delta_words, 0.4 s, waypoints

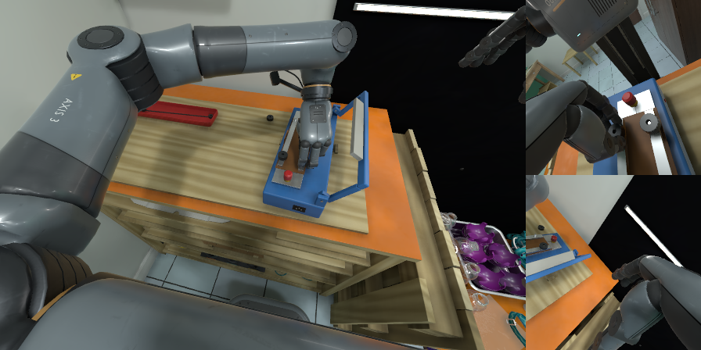R 389 162 330, 0 100 0, -7 0 100, 96, tips 17 -13 122, 29 106 123, 6 107 125, -18 107 121. L 102 371 335, 1 100 0, -3 0 100, 15, tips 17 -30 123, 25 -63 125, 6 -61 124, -14 -43 56. Base. Camera 482, 0 80 60, 100 0 0

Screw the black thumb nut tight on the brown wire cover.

R near 1t500500500i500500500m500500500r500500500 L up 1 cw 14 close 15t501482494i499512496m500507497r500500500 B500500500
